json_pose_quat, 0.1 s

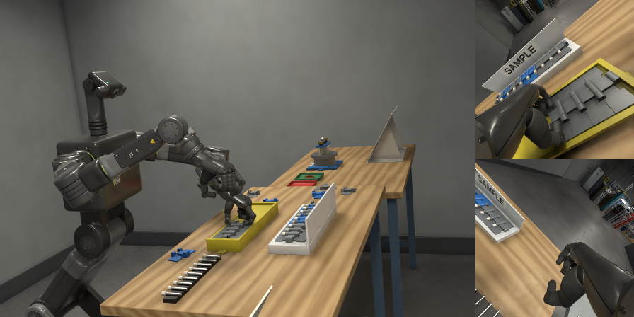R 602 -401 231, 0 0 -100, 99 17 0, 21, tips 17 22 106, 17 73 107, 6 44 74, -10 40 66, -22 39 60. L 513 -28 30, -1 -2 -100, -100 6 1, 18, tips 17 -23 106, 17 -68 108, 7 -44 67, -10 -40 59, -21 -39 54. Base. Camera 1077 -1671 580, -31 93 -18, 95 30 -11
{"right": {"position": [0.602, -0.401, 0.231], "rotation": [0.000, 0.644, 0.765, 0.000], "gripper": 0.021, "thumb": [0.017, 0.022, 0.106], "index": [0.017, 0.073, 0.107], "middle": [0.006, 0.044, 0.074], "ring": [-0.010, 0.040, 0.066], "little": [-0.022, 0.039, 0.060]}, "left": {"position": [0.513, -0.028, 0.030], "rotation": [0.011, 0.684, -0.729, 0.004], "gripper": 0.018, "thumb": [0.017, -0.023, 0.106], "index": [0.017, -0.068, 0.108], "middle": [0.007, -0.044, 0.067], "ring": [-0.010, -0.040, 0.059], "little": [-0.021, -0.039, 0.054]}, "base": [0.000, 0.000, 0.000]}

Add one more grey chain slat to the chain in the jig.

{"right": {"gripper": 0.022, "thumb": [0.017, 0.021, 0.106], "ring": [-0.010, 0.040, 0.067], "little": [-0.021, 0.040, 0.059]}, "left": {"position": [0.512, -0.028, 0.038], "thumb": [0.018, -0.024, 0.107], "index": [0.017, -0.070, 0.108], "middle": [0.007, -0.044, 0.073], "ring": [-0.010, -0.040, 0.062], "little": [-0.022, -0.039, 0.056]}}
